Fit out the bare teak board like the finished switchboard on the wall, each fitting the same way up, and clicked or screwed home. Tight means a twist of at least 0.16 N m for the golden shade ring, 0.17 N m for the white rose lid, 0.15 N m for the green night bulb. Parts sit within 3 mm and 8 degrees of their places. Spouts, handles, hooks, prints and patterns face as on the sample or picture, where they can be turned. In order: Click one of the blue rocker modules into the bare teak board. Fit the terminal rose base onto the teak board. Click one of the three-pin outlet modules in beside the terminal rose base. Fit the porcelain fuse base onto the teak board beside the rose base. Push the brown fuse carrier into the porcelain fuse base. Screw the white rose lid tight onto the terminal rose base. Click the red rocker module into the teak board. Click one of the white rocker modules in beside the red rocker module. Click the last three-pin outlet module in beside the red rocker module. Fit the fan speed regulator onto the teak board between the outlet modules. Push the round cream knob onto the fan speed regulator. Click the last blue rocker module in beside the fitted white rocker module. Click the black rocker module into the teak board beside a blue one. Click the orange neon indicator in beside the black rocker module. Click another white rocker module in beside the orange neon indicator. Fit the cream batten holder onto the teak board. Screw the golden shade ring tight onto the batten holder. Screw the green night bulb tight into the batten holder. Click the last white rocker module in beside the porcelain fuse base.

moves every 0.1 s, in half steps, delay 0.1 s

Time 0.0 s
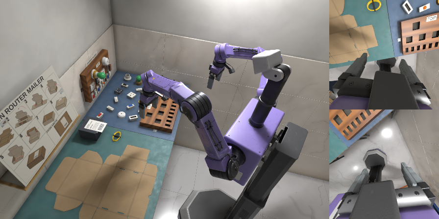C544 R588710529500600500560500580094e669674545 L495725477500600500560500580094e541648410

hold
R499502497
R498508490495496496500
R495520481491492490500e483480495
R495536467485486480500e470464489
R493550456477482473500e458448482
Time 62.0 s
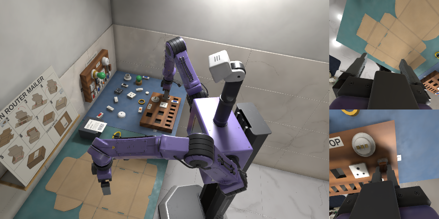C544 R524776570500600501523499597019e525651524 L457725372500600500483500598094e537648361

R500508500
R500506500
hold
hold
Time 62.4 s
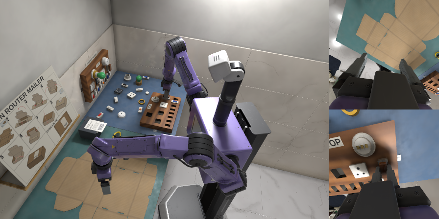C544 R524776570500600500523500597019e526651524 L457725373500600500483500598094e537648361

hold
R500502500
R500498500
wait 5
R500498500500500500510
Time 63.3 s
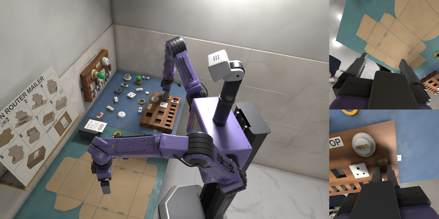C544 R524776570500600500523500597019e526651523 L457725373500600500483500598094e537648361

R500498500500500500508
hold
hold
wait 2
R499480497
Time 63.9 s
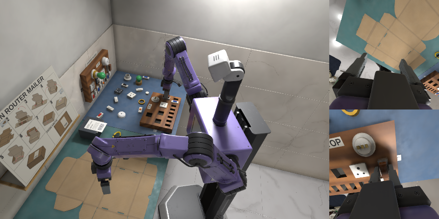C544 R524775570500600500523500597027e526651523 L457725373500600500483500598094e537648361

R493464495500498500500
R475462487500492500500
R451476472500484500540
R422490459500474500540
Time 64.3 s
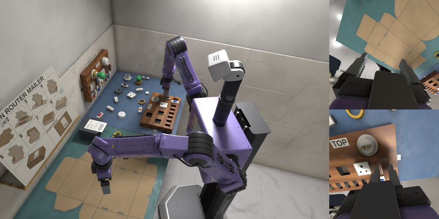C544 R522771569500600500521500598027e526649520 L457725373500600500483500598094e537648361

R398498449500466500539e465502454
R382500440500462500500e460506452
R378500436500460500500e458508451
R374500434500458500500e461510455
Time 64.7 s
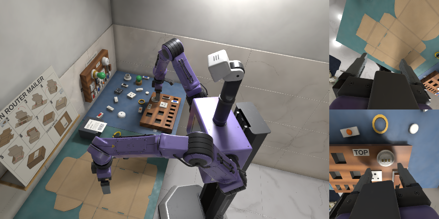C544 R506770561500600500503500600074e521649513 L457725373500600500483500598094e537648361

R376500435499458502500e462514457
R374500434497458501500
R376500435497458501500
R373500436499458502500
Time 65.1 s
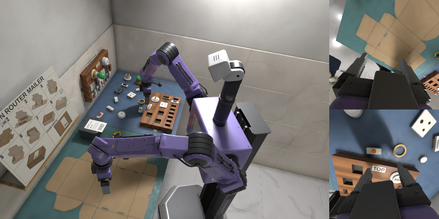C544 R486770551500600500480500598074e514651505 L457725373500600500483500598094e537648361

R375500437499458502500
R373498436499460502500
R378500436500460500500e461536470
R385502439500462500500e460538472
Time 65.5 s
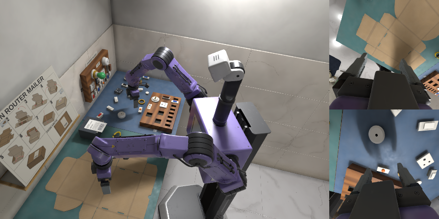C544 R466770541500600500458500591074e509655500 L457725373500600500483500598094e537648361

R397508446500466500500e461540479
R424520460499474502500e467538490
R452534475499484502500
R477548488
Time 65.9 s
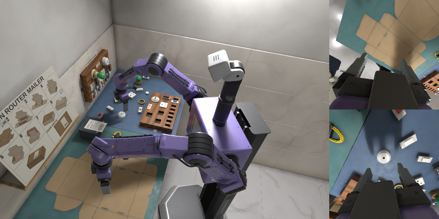C544 R450772532501600500442500582074e502661496 L457725373500600500483500598094e537648361

R491554496
R498548499
R499534502
R500520500
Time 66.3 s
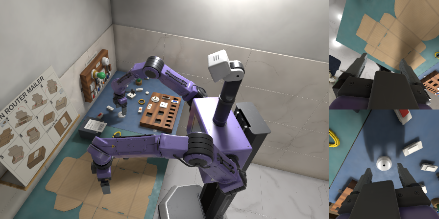C544 R448780531500600500440500580074e499666497 L457725373500600500483500598094e537648361

hold
hold
hold
R500508500
R500516500
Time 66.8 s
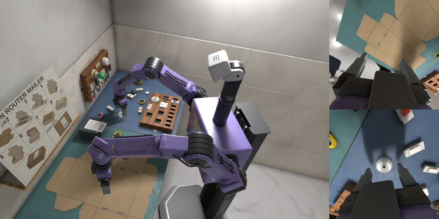C544 R448782531500600500441500580074e498668498 L457725373500600500483500598094e537648361

R501530498
R502540501
R502540501
R502534501
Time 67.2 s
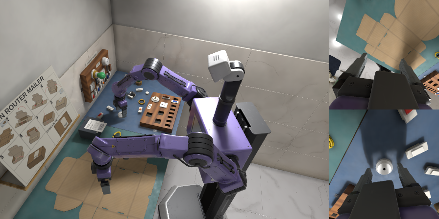C544 R448785531500600500441500580074e496670499 L457725373500600500483500598094e537648361

hold
hold
hold
hold
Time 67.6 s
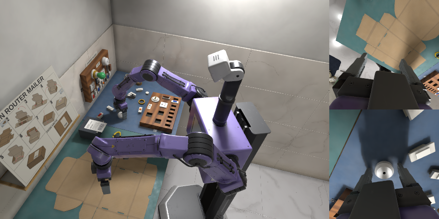C544 R448790531500600500441500580074e495673500 L457725373500600500483500598094e537648361

R500500500500500500471
hold
hold
hold
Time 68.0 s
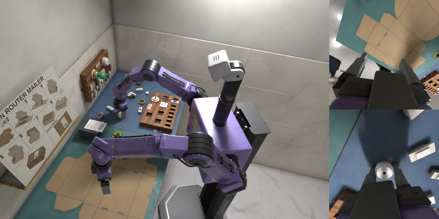C544 R448790531500600500441500580050e495673500 L457725373500600500483500598094e537648361

hold
R500500500500500500494
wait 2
R500488500
R505474502500498500500
R519448511500492500500
R541428522500484500500
R566414538500472500500e555422515
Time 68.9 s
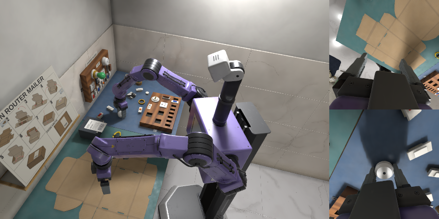C544 R449787532500600500440500580050e497670499 L457725373500600500483500598094e537648361

R591416553500464500500e568418525
R604436563500458500500e571428537
R611460566501456498500e571442548
R615480567499454497500e565458557
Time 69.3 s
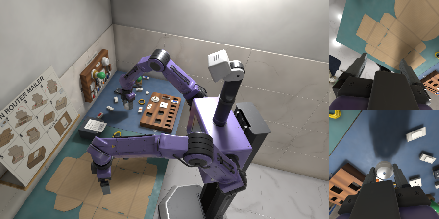C544 R459775538499600500429499570050e506658503 L457725373500600500483500598094e537648361

R615492567501454498500
R615498567501454498500
R613500567500454500500
R613500567500454500500
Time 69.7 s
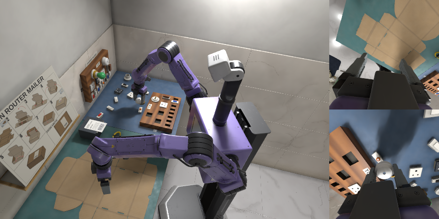C544 R479771550500600500412500547050e517651513 L457725373500600500483500598094e537648361

R611502566500456500500
R599502558501460498500e551492538
R584502548501466498500e529496519
R557502534501476498500e507498505
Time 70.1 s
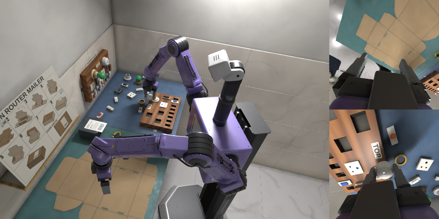C544 R496771561499600500403499524050e529649522 L457725373500600500483500598094e537648361

R533502519e497500501
R514508508e493504501
R505512502
R502512501
